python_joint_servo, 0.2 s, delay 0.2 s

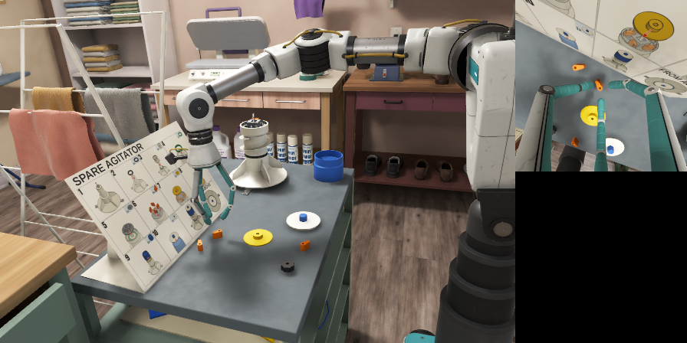R joints 98 11 -112 56 -71 75 -41, 649 27 60, -7 6 -100, -15 -99 -5, 33, tips 0 -23 200, 20 11 200, -20 11 199. Torso joints 284. Base. Camera 214 843 586, 32 -86 -41, -95 -32 -7
arm.servo_j([1.704, 0.193, -1.947, 0.970, -1.232, 1.303, -0.714])
arm.gripper.move(0.033)
arm.move_thumb(0.000, -0.023, 0.200)
arm.move_index(0.020, 0.011, 0.200)
arm.move_middle(-0.020, 0.011, 0.199)
torso.move(0.284)
base.move(0.000, 0.000, 0.000)

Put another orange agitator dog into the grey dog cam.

arm.servo_j([1.654, 0.175, -1.961, 0.936, -1.254, 1.265, -0.725])
arm.move_index(0.020, 0.012, 0.200)
